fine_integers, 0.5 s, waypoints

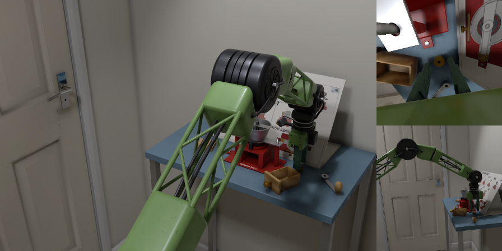R 1054 -162 25, 0 0 -100, 98 -19 0, 38. Base. Camera -266 -352 832, 82 36 -45, 39 -92 -3
105385,-16174,2493,-24210,-19994,-17,3768,0,0,0

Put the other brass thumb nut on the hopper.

105385,-16177,36,-24120,-20099,-14,3768,44,-9,0
